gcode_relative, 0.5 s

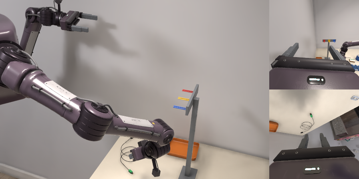R 479 -301 151, 0 71 -70, -100 7 7, 40. L 485 98 619, 71 -70 -7, -70 -69 -18, 110. Camera -39 -1101 987, 47 74 -48, 85 -53 0

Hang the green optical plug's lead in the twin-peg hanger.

T1 G91 G1 X10.0 Y18.4 Z-76.2 A1.9 B-3.5 C9.5 S40.1
T2 G91 G1 X0.6 Y0.0 Z-0.2
